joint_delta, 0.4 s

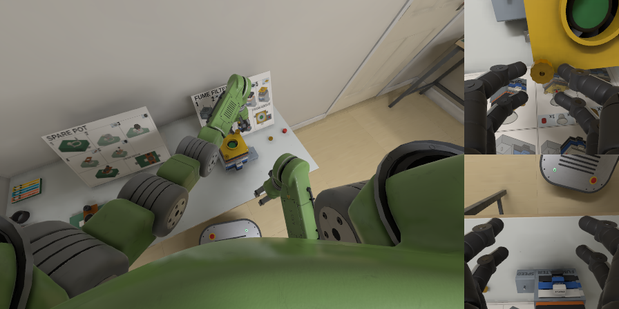R joints -3 -49 32 132 116 153 14, 233 -191 179, 0 0 -100, -26 97 0, 79, tips 18 -48 147, 18 47 146, -18 48 147, -18 -48 147. L joints -32 48 4 42 142 115 91, 576 -115 158, 0 0 -100, -11 99 0, 32, tips 18 24 146, 18 -24 147, -18 -23 146, -18 23 146. Torso joints 810. Base. Camera 95 -12 856, 44 -7 -89, -17 -99 0

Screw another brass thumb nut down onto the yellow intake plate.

R500500500500500500500501t500500500i500500500m500500500r500500500 L506464500569472552974501t500500500i500499500m500500500r500500500 B500500500
